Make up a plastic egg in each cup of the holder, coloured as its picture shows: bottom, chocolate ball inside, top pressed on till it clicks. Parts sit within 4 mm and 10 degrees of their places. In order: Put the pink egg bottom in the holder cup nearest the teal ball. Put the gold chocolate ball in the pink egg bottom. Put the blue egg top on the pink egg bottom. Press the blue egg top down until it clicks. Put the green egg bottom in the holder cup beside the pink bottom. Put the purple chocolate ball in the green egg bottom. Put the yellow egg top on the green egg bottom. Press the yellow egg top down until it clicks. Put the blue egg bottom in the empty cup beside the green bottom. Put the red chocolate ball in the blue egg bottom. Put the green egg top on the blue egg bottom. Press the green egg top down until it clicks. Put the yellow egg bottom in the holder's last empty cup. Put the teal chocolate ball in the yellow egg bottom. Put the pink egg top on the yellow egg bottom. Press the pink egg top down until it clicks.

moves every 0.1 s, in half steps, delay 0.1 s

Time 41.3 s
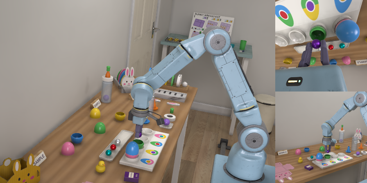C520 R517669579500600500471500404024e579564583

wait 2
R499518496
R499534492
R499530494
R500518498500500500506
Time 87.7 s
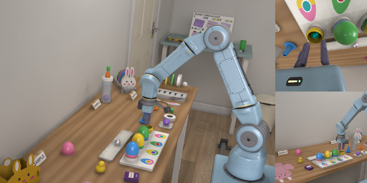C520 R526670614500600500473500404037e585564600

R428474449500486502500e473512489
R421490443502484502500e455524492
R417504441500484502500
R418506439500484502500
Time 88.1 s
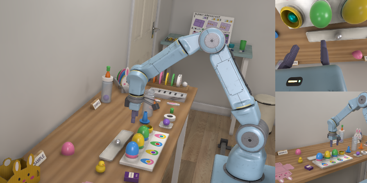C520 R508665601499600500485500401065e576568596

R417506441500484502500
R417506441500482502500
R417506441500482502500
R417506442500482502500
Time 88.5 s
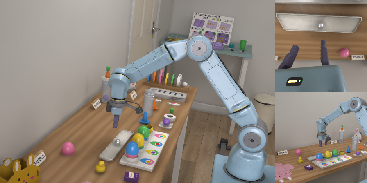C520 R492666590498600500497500400065e566575593

R419506443500482502500
R417506441501482504500
R418508439501482504500
R421506441500484502500
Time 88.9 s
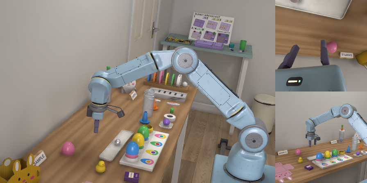C520 R473668577496600500511500401065e553587587

R426506448500488502500
R432506451500490502500
R440508459500490502500
R451514467500492502500
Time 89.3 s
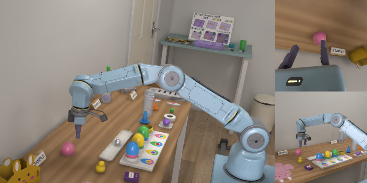C520 R458669565496600499521500402065e541603579

R467518478
R486516489
R496510497
R500504500
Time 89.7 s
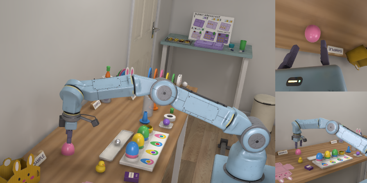C520 R452672561495600499523500403065e535615573

hold
hold
hold
hold
R500520500
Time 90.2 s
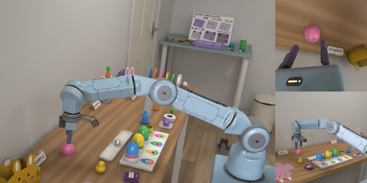C520 R452673561495600499523500403065e535615573

R498544498
R498558498
R500558500
R499538506
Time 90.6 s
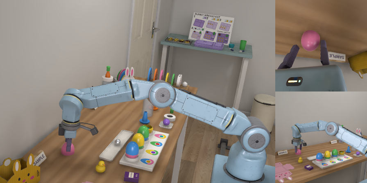C520 R452682561495600499523500403065e534618574

R499518508
R499506506
hold
hold
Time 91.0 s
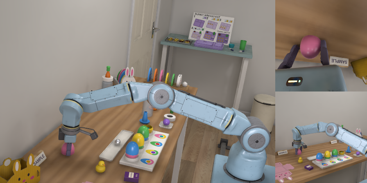C520 R451686562495600499523500403065e533620575

R500498500500500500486
hold
hold
hold
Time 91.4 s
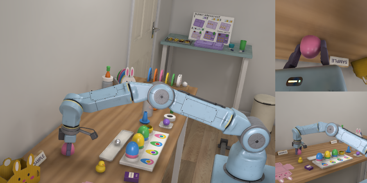C520 R451686562495600499523500403052e533620575

hold
hold
R500482500
R504460503
R520440514500504500500
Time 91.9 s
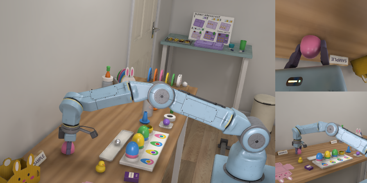C520 R451683562495600499523500403051e534619575

R540434527500510500500
R558446541500514500500
R568468549500514500500
R578482555500514500500e556414549
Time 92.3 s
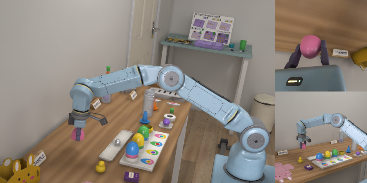C520 R461672569494600499515500401051e541603579

R581488557500516498500
R583490559500518498500
R583492558500518500500
R585492560500518500500
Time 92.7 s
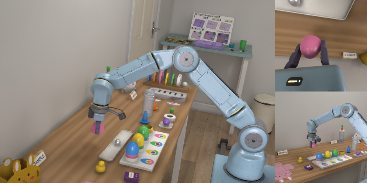C520 R481669583494600500501500400051e558582590

R583492559500518498500
R583492559500520498500
R583492558500518500500
R583492558500516500500
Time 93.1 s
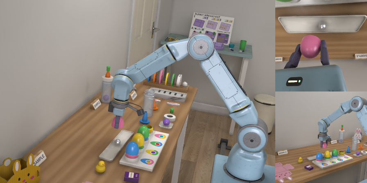C520 R498667594494600501488500401051e568574594

R583492558500516498500
R583490558500516498500
R579492557500514500500
R567500548500510500500
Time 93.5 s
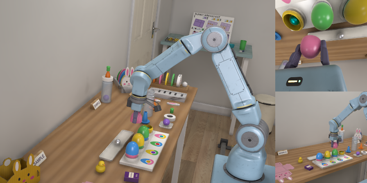C520 R516665607495600502476500403051e581565596

R551508535500508500500
R525514519
R511512508
R502510502
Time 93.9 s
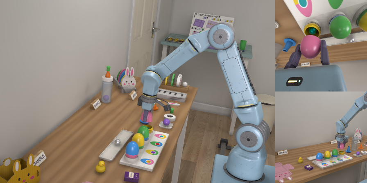C520 R525667614494600502472500404051e588562598

hold
hold
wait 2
R505512495
R512526492
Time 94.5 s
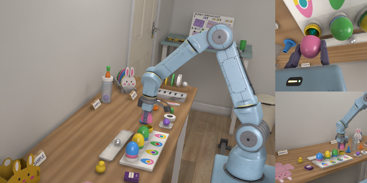C520 R525668614495600502471500404052e587563599

R509532494
R505530497
R500522498
R500514498500500500505
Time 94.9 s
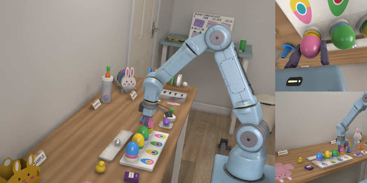C520 R527674612494600502472500404052e585564599

R500506500
hold
hold
hold
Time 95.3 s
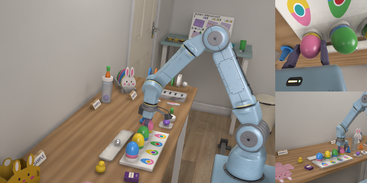C520 R527676612494600502472500404057e584565600

hold
R500498498
R501492496
R501478496498500498500
R500464500
R502450511499500496500
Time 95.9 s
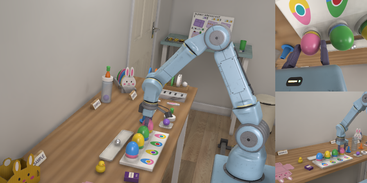C520 R527673612495600501471500404057e585564599

R506446521499500494500
R510470536499500494500
R512498545499500496500
R507514532498500498500
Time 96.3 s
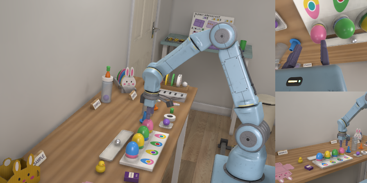C520 R529664618499600501471500404057e590561599

R502518511
R500518502
R502522500
R502522500
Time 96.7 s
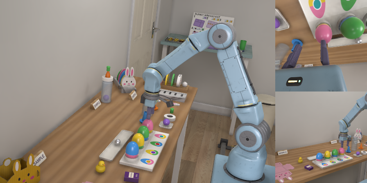C520 R529666620499600500472500404057e589563601

hold
hold
R500508500
R500496500
R500482500
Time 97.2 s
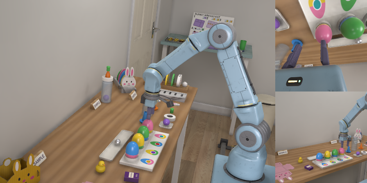C520 R529666620500600500472500404057e589563601

R502466500500500500515
R507446497
R513428496
R521422494
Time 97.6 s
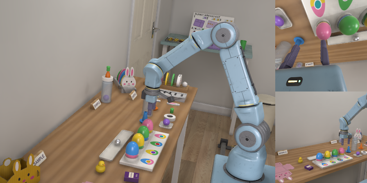C520 R530659620500600500471500404069e593560599

R524430492
R519446493
R513466496
R506484499
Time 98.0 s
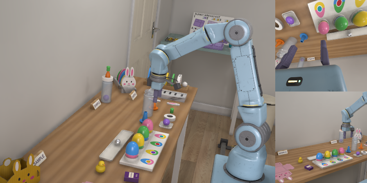C520 R535644619500600500472500404072e602556593

hold
hold
hold
hold
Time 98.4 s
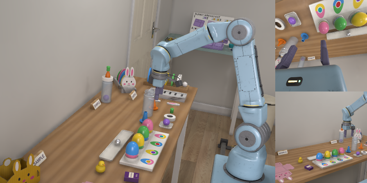C520 R535642619500600500471500404072e604555592

hold
hold
hold
hold
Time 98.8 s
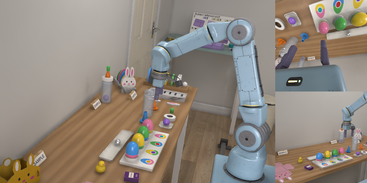C520 R535642619500600500472500404072e604555592

hold
hold
hold
hold
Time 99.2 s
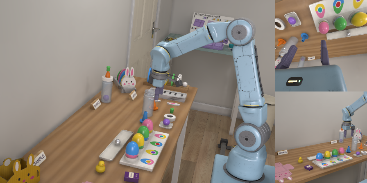C520 R535642619500600500472500404072e604555592

done
